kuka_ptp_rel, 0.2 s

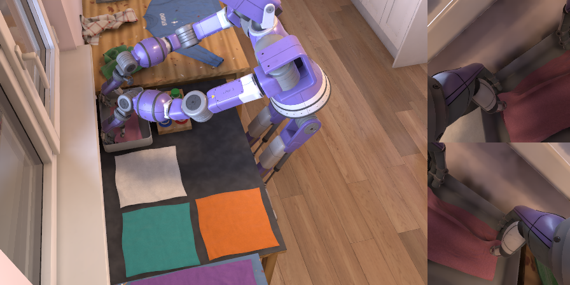R joints 71 25 -45 62 34 -61 25, 648 -209 19, -10 0 -100, 100 -1 -10, 41, tips 15 19 124, 21 75 125, 4 75 125, -13 74 122. L joints 87 -1 -73 38 38 -56 47, 661 -12 22, -9 1 -100, -100 1 9, 29, tips 15 -25 124, 21 -69 125, 4 -68 125, -12 -68 122. Torso joints 454. Base. Camera 519 1186 1392, -14 -61 -78, -97 23 -1

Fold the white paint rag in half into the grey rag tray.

R: PTP_REL {A1 0.53, A2 -0.52, A3 0.01, A4 -1.27, A5 0.12, A6 0.37, A7 -0.54}
R: GRIP(40.3)
R: SET_thumb({thumb_x -0.1, thumb_y 1.4, thumb_z 0.3})
L: PTP_REL {A1 0.20, A2 -0.27, A3 0.13, A4 -0.59, A5 0.17, A6 0.12, A7 -0.36}
L: GRIP(26.9)
L: SET_index({index_x 0.0, index_y 1.0, index_z -0.4})
